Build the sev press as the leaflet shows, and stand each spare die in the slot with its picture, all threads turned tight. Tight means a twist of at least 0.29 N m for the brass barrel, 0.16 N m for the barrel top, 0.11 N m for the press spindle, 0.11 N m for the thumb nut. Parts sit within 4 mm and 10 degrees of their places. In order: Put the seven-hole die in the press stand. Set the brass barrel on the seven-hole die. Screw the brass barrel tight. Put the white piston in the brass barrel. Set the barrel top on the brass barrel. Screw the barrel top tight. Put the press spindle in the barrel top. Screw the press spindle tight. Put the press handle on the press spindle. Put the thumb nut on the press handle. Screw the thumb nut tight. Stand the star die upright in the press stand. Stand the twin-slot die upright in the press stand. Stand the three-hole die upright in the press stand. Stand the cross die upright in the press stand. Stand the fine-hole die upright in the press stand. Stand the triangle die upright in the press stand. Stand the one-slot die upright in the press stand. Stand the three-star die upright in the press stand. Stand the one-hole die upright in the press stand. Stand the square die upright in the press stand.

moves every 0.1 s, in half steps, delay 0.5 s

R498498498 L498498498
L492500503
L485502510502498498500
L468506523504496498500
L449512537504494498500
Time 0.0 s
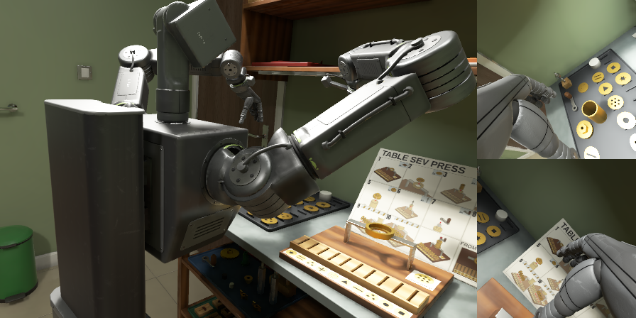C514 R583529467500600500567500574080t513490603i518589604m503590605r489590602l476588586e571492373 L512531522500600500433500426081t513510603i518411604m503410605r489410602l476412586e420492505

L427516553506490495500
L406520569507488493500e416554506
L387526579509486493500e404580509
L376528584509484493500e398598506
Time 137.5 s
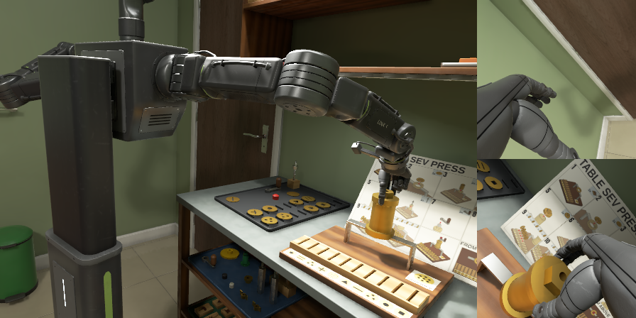C514 R599568446499600498568502573058t513505604i520576605m505576605r492533550l482533545e528499390 L344514612508594533480534408081t513510603i518411604m503410605r489410602l476412586e315518515

R502498498498542496500t502516499r500501499l500501499
R502498498498516498500
hold
hold
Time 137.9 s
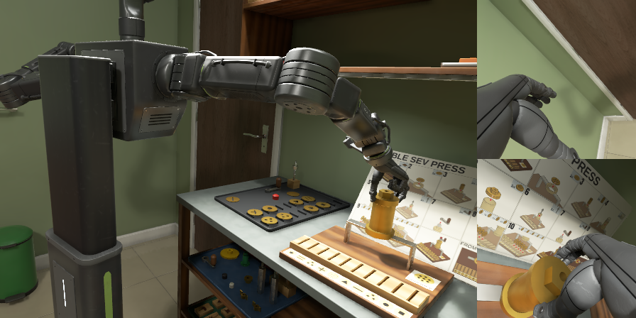C514 R599568447498600500599502514058t512505604i520576605m505576605r492534549l482534544e529498390 L344514612507594533480534408081t513510603i518411604m503410605r489410602l476412586e315517515

Rt502516500i499493501m500493500r500501499
R500498498500494500500t501507500i500497500m500497500
R500498498500460500500t499500500i500501500m500501500r500499500
R498500500500420502500t500499500r500499501
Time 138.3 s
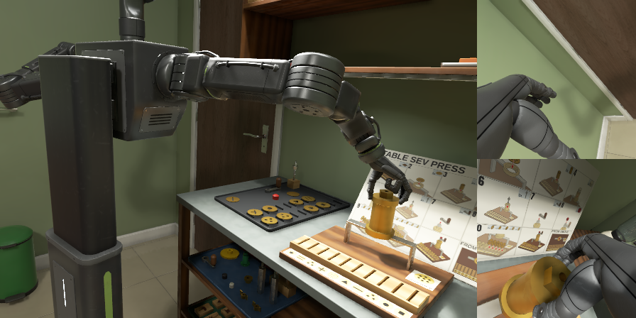C514 R600568447500600500598500479058t512504604i520575605m505575605r492535548l482535543e532499394 L345514612507594533480534408081t513510603i518411604m503410605r489410602l476412586e315517515

R498500500500390502500t499499500i500502500m500502500e466490461
R496500498500378500500t500498500i500502500m500502500
R498498498502378500500t500497500i500504500m500504500
R500496498502384498500t500496500i500504500m500505500r500500503l500499503
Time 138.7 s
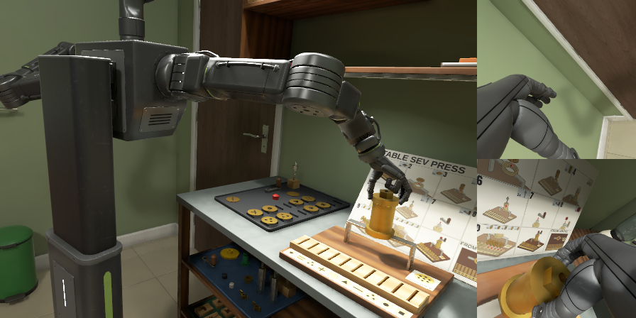C514 R600568447500600500598500479059t513503604i520575606m505575605r492536547l482535543e532499394 L344514612508594533480534408081t513510603i518411604m503410605r489410602l476412586e315517515

R502496498504384498500m501503500r500499503
R502498500504384498500t500499500i500501500m501500500r499501504l500498505
R502496502504378500500i500499500r500500504l500500503
R500496504504374500500r500500504
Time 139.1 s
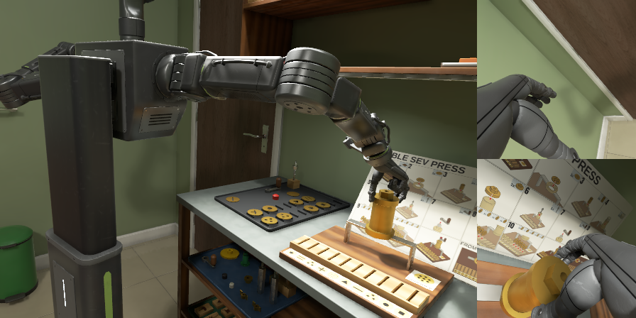C514 R599568447498600499595502531064t513501604i520578605m505578605r492535548l482535543e528498390 L344514612508594533480534408081t513510603i518411604m503410605r489410602l476412586e315517515

R500494504506396499500r500499503l500500501
R498494504504436500500
hold
R496498500500492500500l501500501
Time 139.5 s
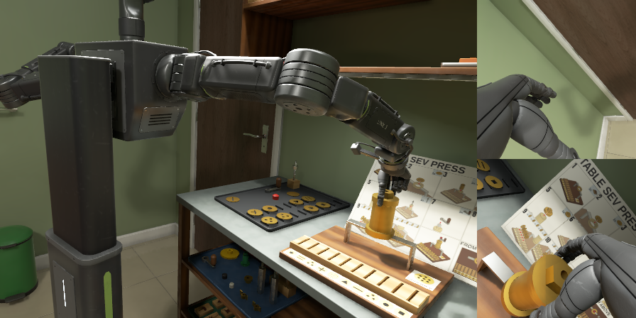C514 R599568446499600498556503583072t513498604i520582605m505582605r492534551l482534546e529499390 L344514612508594533480534408081t513510603i518411604m503410605r489410602l476412586e315517515

hold
hold
Rt500504500i500496500m500497500l500499501
Rt500506500i500495500m500495500
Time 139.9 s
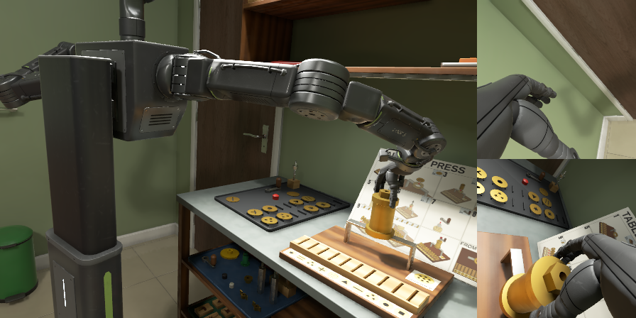C514 R600568446500600500499500600070t513498604i520581605m506581605r492534555l481533549e536501400 L345514612507594533479534408081t513510603i518411604m503410605r489410602l476412586e315517515

Rt500506500i500495500m500495500
Rt500506500i500495500m500495500
Rt500501500i500495500m500495500
Rt500505500i500498500m500498500
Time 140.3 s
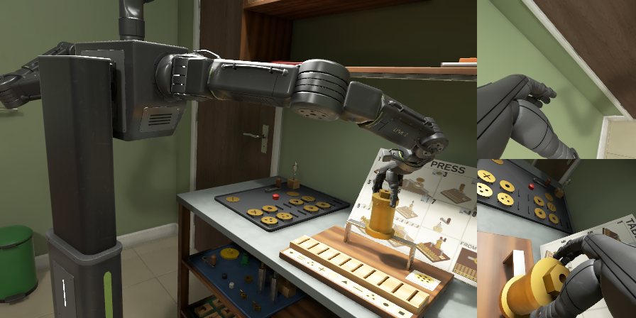C514 R599568447500600500496500600070t513498604i520581605m506581605r492534555l482533549e537502401 L344514612508594533480534408081t513510603i518411604m503410605r489410602l476412586e315517515

Rt500511500i499496500m500496499r500500498l500501498
Rt500518499i499493500m500494499l501500498
R500498498500508500500m500493499r500500497l501500498
R500500498500544500500t501518499i499491500m500491499l501501498
R500500500498584498500r500500498l501500498
R500500498498610498500r500500498l500500498e447488435
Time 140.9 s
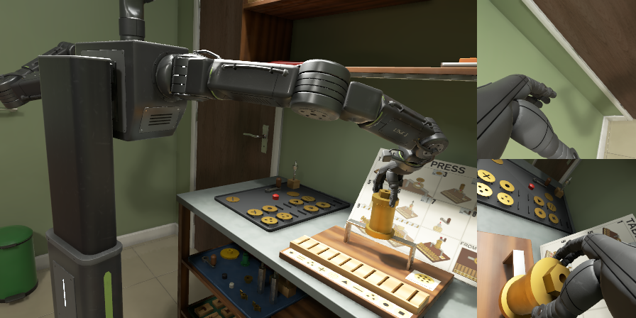C514 R599568447500600500496500600060t513502604i520575605m506575605r492534555l482532550e537502401 L345514612507594533480534408081t513510603i518411604m503410605r489410602l476412586e315517515

R500500498500618498500r500500498l500500498
R500500498502616498500
R500500500502612498500i499490500r500500498l500501498
R500500500502612498500e491490489
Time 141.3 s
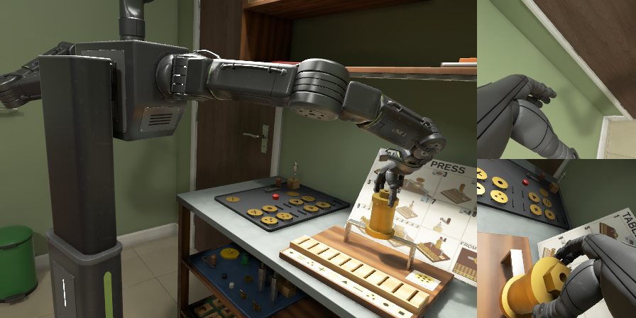C514 R599568447499600499508501600058t513504604i520575605m506575605r492534552l482533547e536501399 L345514612507594533480534408081t513510603i518411604m503410605r489410602l476412586e315517515

R502500500502616498500
R502500498502624496500r500501499l500501499
R504500498500628496500
R504498498498604496500
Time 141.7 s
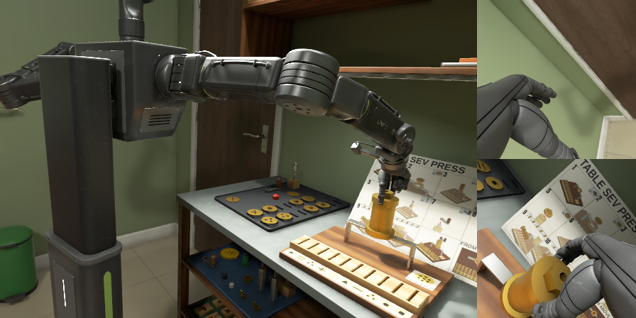C514 R599568447499600498568502573058t513505604i520575605m506576605r492533550l482533545e529499390 L344515612508594533480534408081t513510603i518411604m503410605r489410602l476412586e315518515

R502498498498564496500
Rr500501499
hold
hold
